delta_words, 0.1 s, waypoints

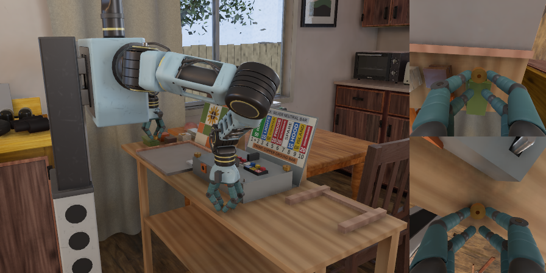R 52 483 984, 0 100 -1, 87 0 -49, 21, tips 18 -19 131, 19 19 131, -19 9 129, -19 -11 129. L -249 438 1654, 1 100 0, -83 1 -56, 21, tips 19 21 132, 19 -17 133, -19 -14 131, -19 14 131. Base. Camera 497, 0 26 96, 100 2 0

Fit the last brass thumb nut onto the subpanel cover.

R right 0 close 16t500506498i500491497m500499499r500501500 L right 0 close 15t500499500i500510496m500500500r500501501 B500500500
